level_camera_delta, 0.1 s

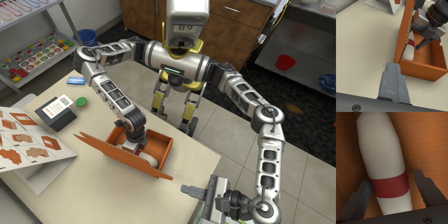R -117 686 199, -10 96 -26, 36 27 89, 67. L 70 543 48, -81 51 29, 34 0 94, 0. Base. Camera 728, 3 86 51, 100 -3 0

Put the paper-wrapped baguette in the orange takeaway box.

R497459509502494501501 L500499500 B500500500
